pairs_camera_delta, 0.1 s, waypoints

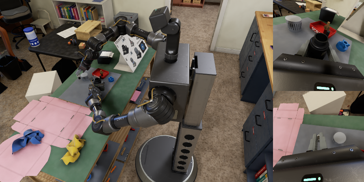R -439 -138 1351, -65 54 54, 3 -69 72, 9. L -306 -64 1430, -11 -40 91, 99 -12 6, 58. Base. Camera 968, -4 -72 -69

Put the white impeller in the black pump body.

R: position x=+37 y=-14 z=-3 rotation rx=+0.2 ry=+1.3 rz=+0.8 grip=-9 | L: position x=-1 y=+4 z=+2 rotation rx=-0.8 ry=-0.3 rz=-0.7 grip=-12 | base forward=+0 left=+0 turn_left=-0.1
